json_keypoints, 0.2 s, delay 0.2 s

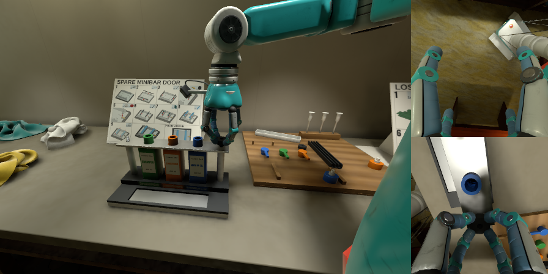R 361 -347 957, -1 -1 -100, -31 -95 1, 22, tips 0 -17 122, 18 0 122, 0 19 122, -18 0 123. L 347 300 1222, 0 0 -100, 0 -100 0, 126, tips 0 73 123, 73 0 123, 0 -73 123, -73 0 123. Base. Head -46 23. Camera 141 -66 1112, 64 -66 -39, -72 -70 0
{"right": {"points": [362.5, -345.9, 1077.3, 368.0, -327.0, 957.1, 355.0, -367.4, 957.6], "thumb": [0.0, -17.3, 122.4], "index": [18.0, 0.0, 122.2], "middle": [0.0, 18.5, 122.4], "ring": [-17.8, 0.0, 122.7]}, "left": {"points": [347.2, 300.0, 1342.5, 346.7, 226.9, 1222.5, 346.9, 373.0, 1222.4], "thumb": [0.0, 72.7, 123.1], "index": [72.8, 0.0, 123.1], "middle": [0.0, -72.8, 123.1], "ring": [-72.8, 0.0, 123.1]}, "base": [0.0, 0.0, 0.000], "head": [-0.797, 0.404]}

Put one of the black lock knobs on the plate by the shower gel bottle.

{"right": {"points": [362.4, -346.5, 1076.5, 364.7, -324.3, 956.3, 358.3, -371.5, 956.8], "thumb": [0.0, -20.5, 122.6], "index": [21.1, 0.0, 122.4], "middle": [0.0, 21.7, 122.6], "ring": [-21.1, 0.0, 123.0]}, "left": {"points": [347.2, 299.6, 1342.3, 346.7, 226.5, 1222.4, 346.9, 372.6, 1222.3]}, "head": [-0.794, 0.403]}
